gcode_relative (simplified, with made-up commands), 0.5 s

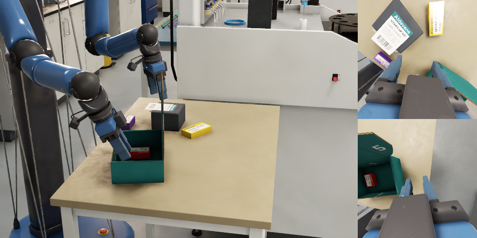R 665 -158 160, 18 39 -91, 74 -66 -14, 29. L 368 240 165, 8 12 -99, 95 -32 4, 74. Base. Camera 1661 -925 746, -66 65 -37, 70 71 -1

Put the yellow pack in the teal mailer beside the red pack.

T2 G91 G1 X64.4 Y87.1 Z-41.6 A-5.5 B3.3 C11.4 S75.1
